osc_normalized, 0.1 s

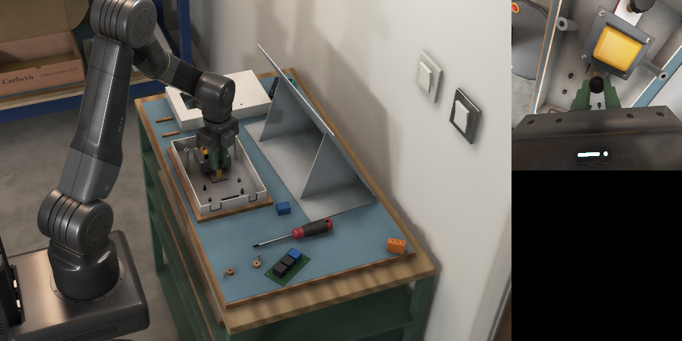R 447 233 82, 0 0 -100, 86 51 0, 21. Base. Camera 19 -1194 1370, 26 70 -66, 94 -34 1

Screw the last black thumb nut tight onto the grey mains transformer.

[0.000, 0.000, 0.000, 0.000, 0.000, -0.331, 1.00, 0.000, 0.000, 0.000]
